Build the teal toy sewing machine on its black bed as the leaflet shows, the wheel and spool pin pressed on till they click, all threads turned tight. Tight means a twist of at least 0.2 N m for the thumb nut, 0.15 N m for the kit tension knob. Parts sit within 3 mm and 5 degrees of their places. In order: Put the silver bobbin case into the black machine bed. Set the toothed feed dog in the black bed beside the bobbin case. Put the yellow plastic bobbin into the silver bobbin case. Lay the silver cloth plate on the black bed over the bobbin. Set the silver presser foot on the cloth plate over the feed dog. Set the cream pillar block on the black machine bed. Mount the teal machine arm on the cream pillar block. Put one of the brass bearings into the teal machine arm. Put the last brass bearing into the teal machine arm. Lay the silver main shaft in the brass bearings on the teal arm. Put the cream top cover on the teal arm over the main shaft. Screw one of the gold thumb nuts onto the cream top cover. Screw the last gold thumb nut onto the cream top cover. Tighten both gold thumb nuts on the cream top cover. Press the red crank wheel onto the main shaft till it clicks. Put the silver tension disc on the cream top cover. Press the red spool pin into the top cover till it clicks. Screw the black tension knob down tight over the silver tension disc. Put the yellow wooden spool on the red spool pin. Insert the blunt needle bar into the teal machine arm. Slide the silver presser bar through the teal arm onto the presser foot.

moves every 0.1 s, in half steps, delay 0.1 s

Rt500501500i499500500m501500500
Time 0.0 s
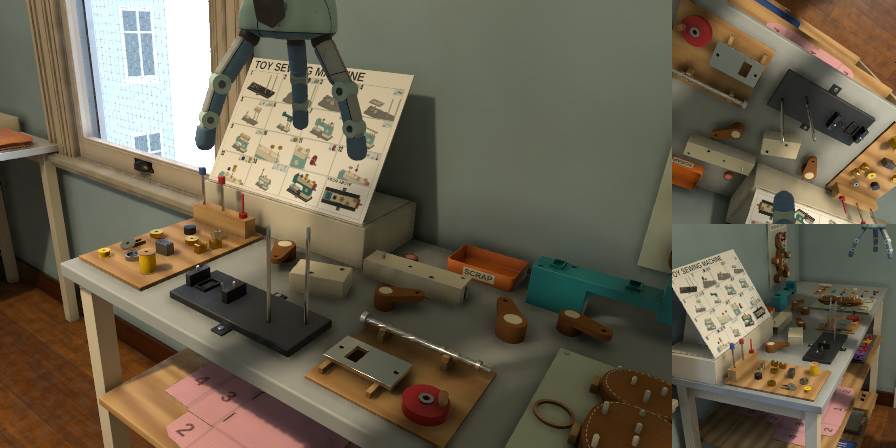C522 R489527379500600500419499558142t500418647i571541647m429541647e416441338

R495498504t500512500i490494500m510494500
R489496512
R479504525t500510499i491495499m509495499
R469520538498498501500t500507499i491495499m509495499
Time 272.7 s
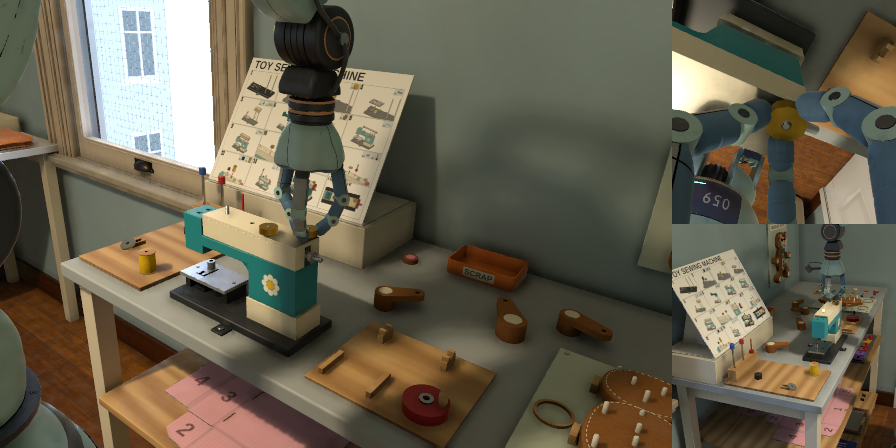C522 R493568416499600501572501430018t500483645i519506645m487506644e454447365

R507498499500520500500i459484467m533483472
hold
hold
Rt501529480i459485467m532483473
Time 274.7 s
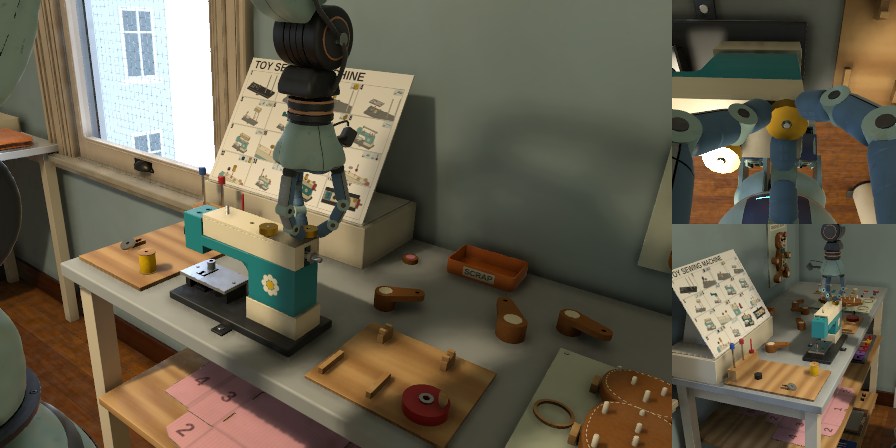C522 R493568416499600501537501407018t500483645i519506645m488507644e454447365

R507498496500522500500t502529480
R507500496500524500500t502529480m531481473
R507500496500524500500t502529480
Rt502529480i455488464m531480473
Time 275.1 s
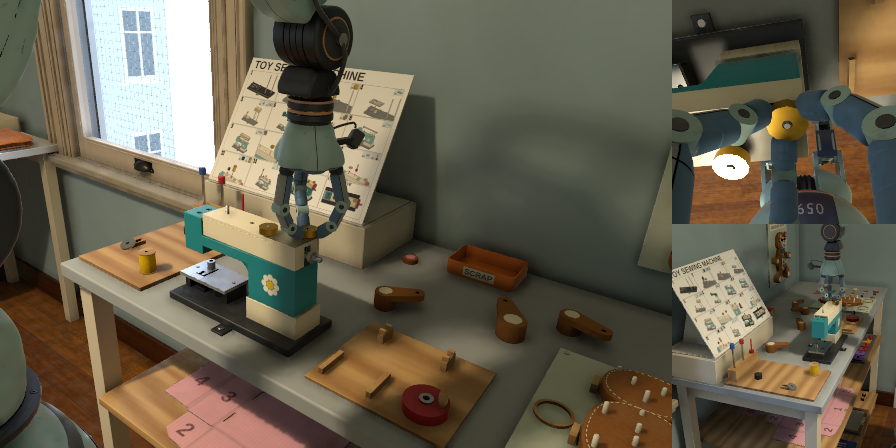C522 R493568417499600501522501403018t500483645i519506645m488507644e454447365

R506498495500506500500t502529480
Rt502529480
Rt502529480i454489463
R508500494500504500500t502529480
R508500494500512500500t502529480
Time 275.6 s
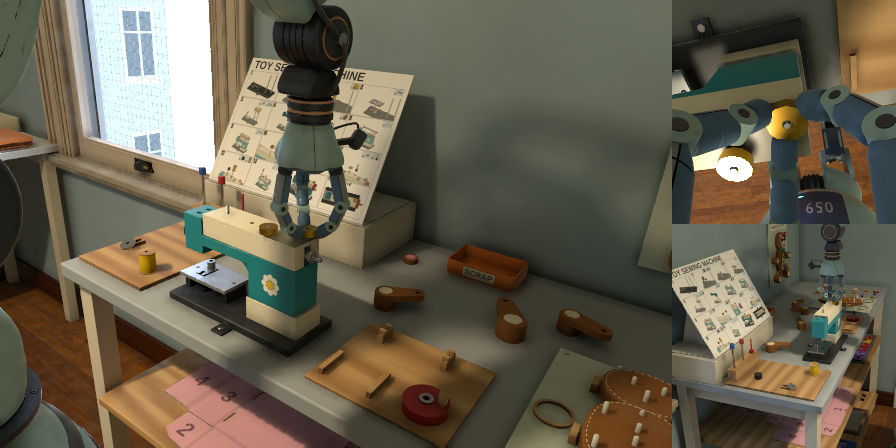C522 R493568417499600501520501402018t500483645i519506645m488507644e454447365

R506500495500520500500t502529480
R506500495500522500500t502529480i454489463
R506500495500522500500t502529480
R508500494500516500500t502529481m531479473
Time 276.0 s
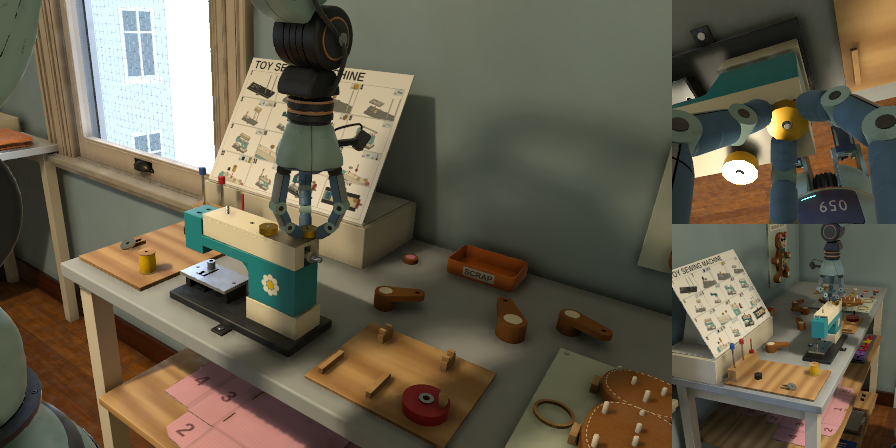C522 R493568417499600501507501400018t500484645i519506645m487507644e454447365

Rt503528481i454489463
Rt503529480
Rt503528480i454490462
R506500495500504500500t503528481
R505500493500510500500t503529481
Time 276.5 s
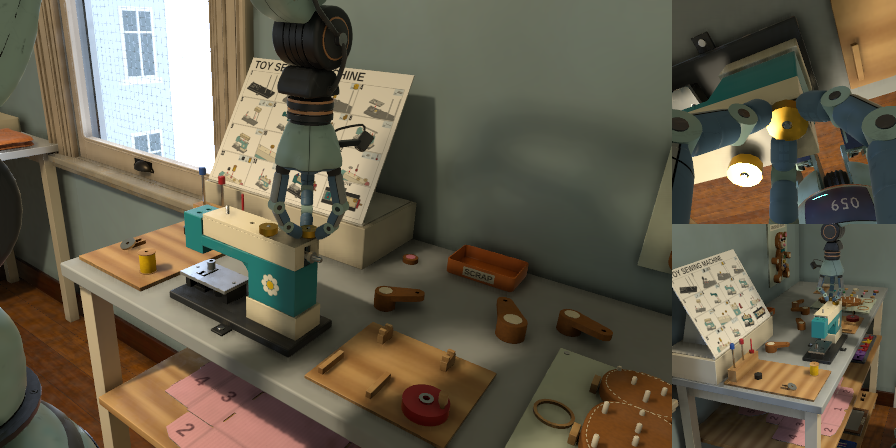C522 R493568417499600501504501400018t500484645i519506645m487507645e453447365

R505500493500518500500t503530480i453489460m532478471
R505500493500522500500t503530479i452489459
R506500492500522500500t503530480
R506500492500522500500t503529480i452490459
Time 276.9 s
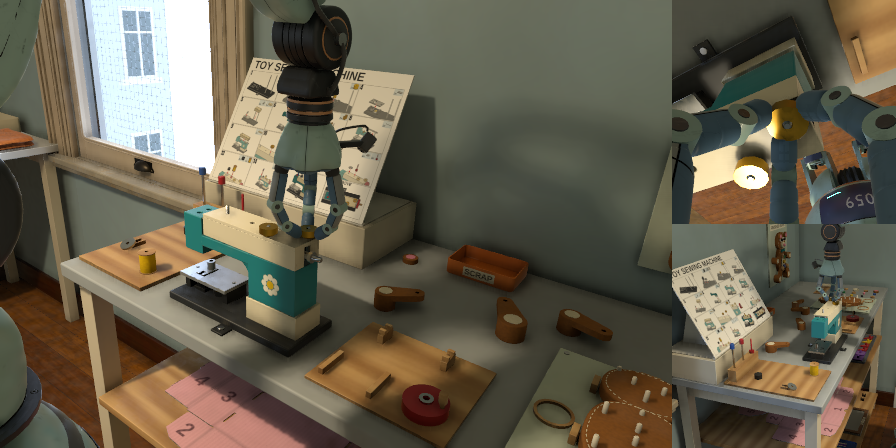C522 R493568417499600501492501400018t500483645i519506645m487508645e453447365

R505500493498520501500t503530480m532477471
R501500492498514501500t503529480i453489456m535475468
R496500493500506500500t503530479i455489457m538474465
Rt503530479i455489458
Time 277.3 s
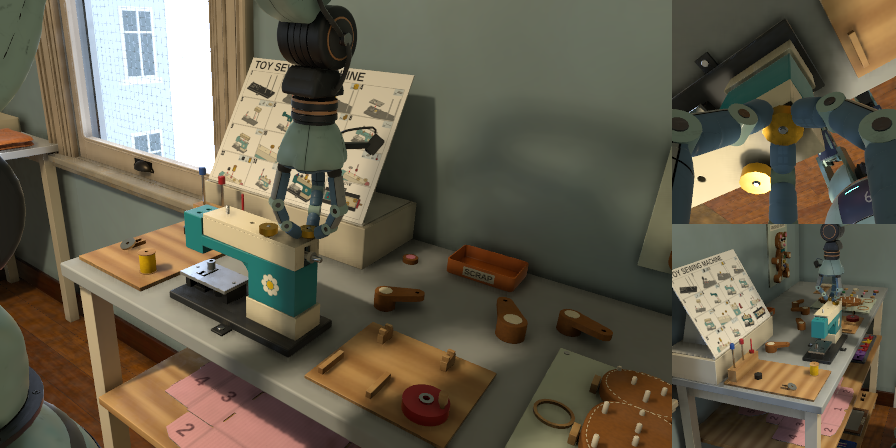C522 R494568417499600501483501401018t500484645i514506644m484509646e454447365

Rt503530479i455490459
R495500494500502500500t503530479
R495500494500508500500t503530479
R495502494500516500500t503530479
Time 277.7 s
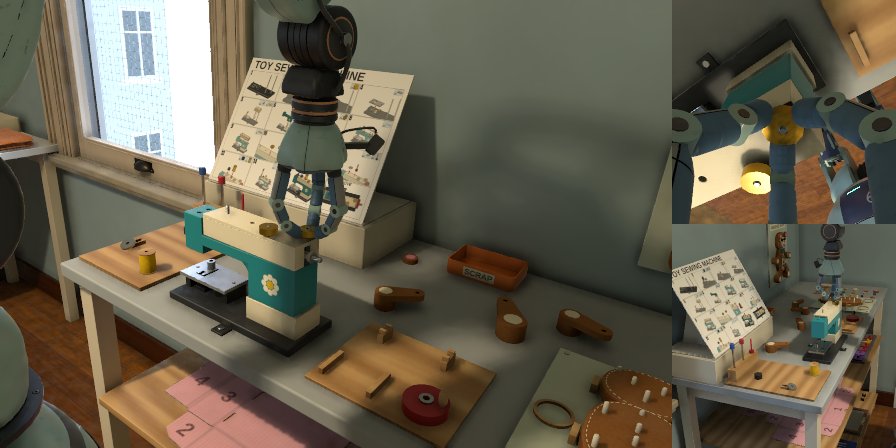C522 R494568417499600502480501402018t500484645i514506644m483508646e454447365

R495502494499518498500t503530479
R495500494497520500500t503530479i456492461m538474465
R495502494498520501500t503530480
R495502494500518500500t503530479
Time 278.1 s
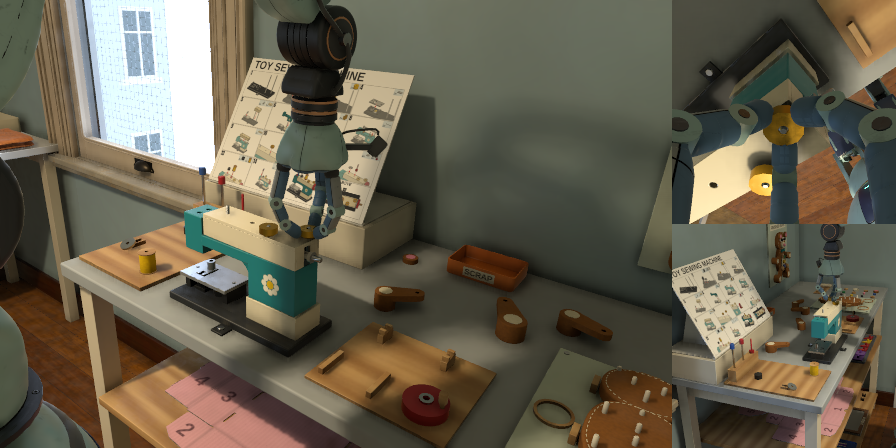C522 R494568417498600501467501405017t500484644i514505644m484510646e454448365

R493500495499512498500t503530479i454492459m537472464
Rt503530480
R493502495500502500500t503530479
Rt503530479i455492460
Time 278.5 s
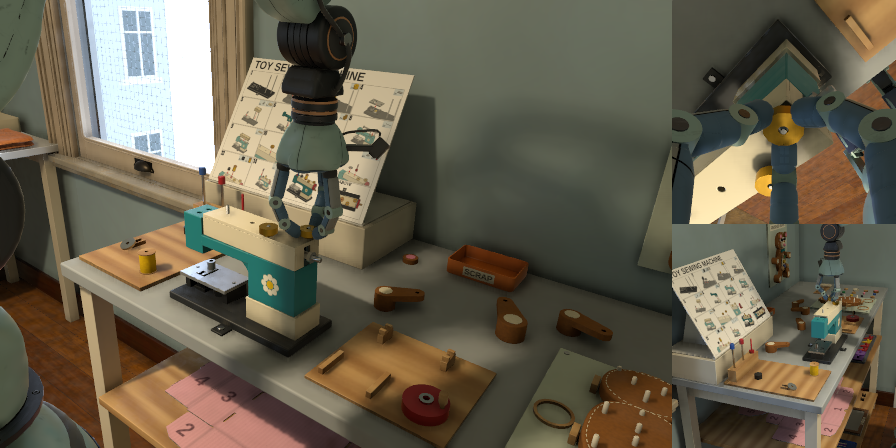C522 R494568417499600501463501407017t500484644i514506644m484509646e454448365

Rt503530479
Rt503530479i454492459m538472463
R493502495499508498500t503530479
R493502495499514498500t503530479
R493502495500516500500t503530479i455492460
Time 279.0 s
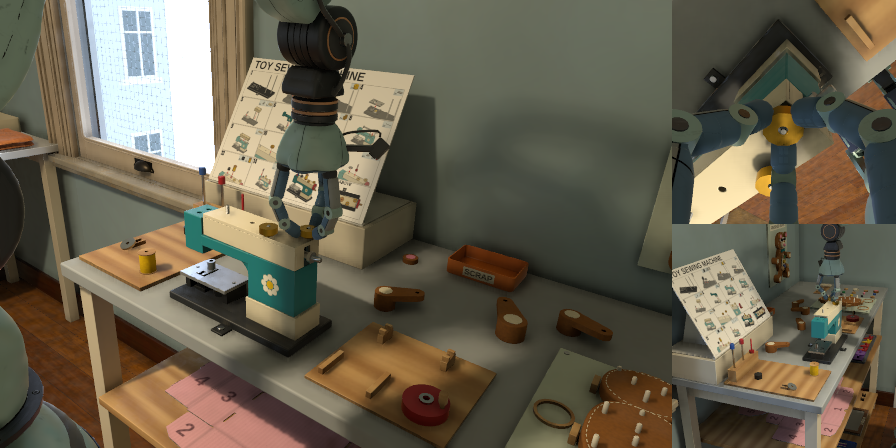C522 R494568417499600501459501409017t500484644i514505644m484509646e454447365

R493502495498514501500t503530479i455493461
R493502495498510501500t503530479
Rt503530479i454493460
Rt503530478m538471462
